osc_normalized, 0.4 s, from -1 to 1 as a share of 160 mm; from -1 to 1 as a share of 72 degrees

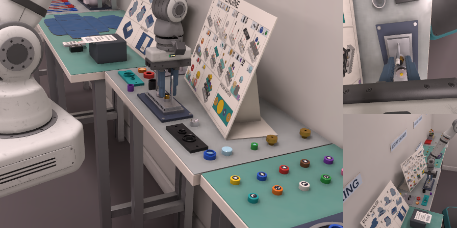R 463 -2 54, 0 0 -100, -96 27 0, 22. Base. Camera -191 -827 481, 57 70 -42, 78 -62 2

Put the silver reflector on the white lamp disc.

[-0.072, -0.338, 0.059, -0.005, -0.002, -0.266, 0.36, 0.000, 0.000, 0.000]
